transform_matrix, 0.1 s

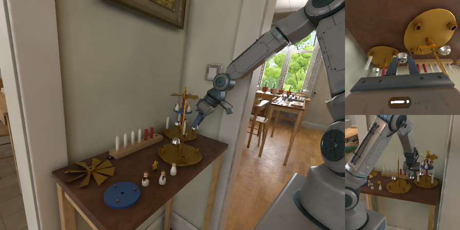R 564 -106 123, 41 11 -90, -26 96 0, 28. Base. Camera 103 500 369, 69 -67 -27, -67 -73 9
matrix: -0.873 -0.264 0.411 0.564 -0.240 0.965 0.110 -0.106 -0.425 -0.003 -0.905 0.123; gripper: 0.028
base: 0.000 0.000 0.000

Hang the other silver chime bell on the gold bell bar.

matrix: -0.818 -0.427 0.386 0.556 -0.388 0.904 0.179 -0.055 -0.425 -0.003 -0.905 0.137; gripper: 0.000
